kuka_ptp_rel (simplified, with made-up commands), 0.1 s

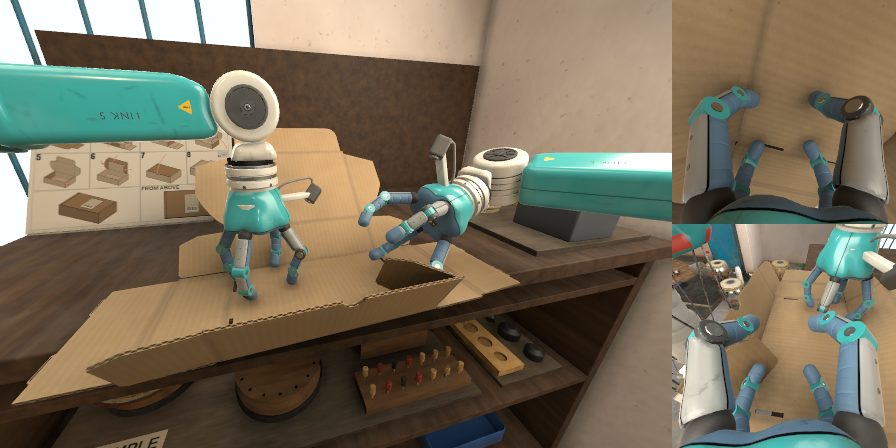R joints 53 46 -52 84 -44 70 -130, 440 -92 71, -34 88 -34, 75 4 -66, 66, tips 0 -40 123, 40 0 124, 0 40 123, -38 0 123. L joints 76 29 -67 88 -104 91 -31, 475 72 15, 0 0 -100, -22 -98 0, 66, tips 0 40 123, 40 0 123, 0 -40 123, -40 0 123. Torso joints 334. Base. Head -5 21. Camera 169 -8 203, 93 -7 -35, -8 -100 0

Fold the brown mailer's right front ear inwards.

R: GRIP(66.1)
L: GRIP(62.7)
L: SET_middle({middle_x 0.0, middle_y 1.1, middle_z -0.1})
